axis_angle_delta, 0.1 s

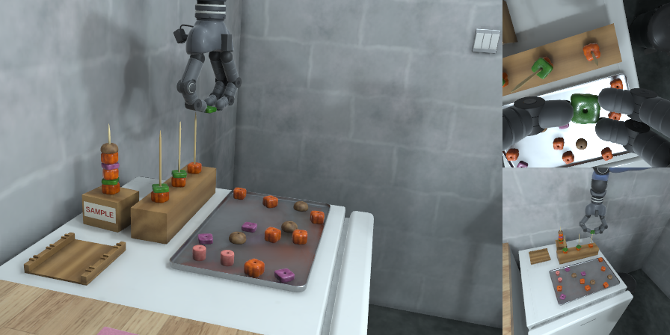R 809 -294 211, -1 0 -100, -47 -88 1, 20, tips 0 -23 158, 15 20 160, -15 20 160. Base. Camera 625 708 419, 8 -95 -31, -99 -11 6

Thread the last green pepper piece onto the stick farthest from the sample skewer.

position: 1.4 -1.4 0.1; rotation: -0.76 -0.49 0.42 0.4; gripper: 0.5; thumb: 0.0 0.4 -0.2; index: 0.0 -0.4 -0.2; middle: 0.0 -0.4 -0.2
base: 0.0 0.0 0.0
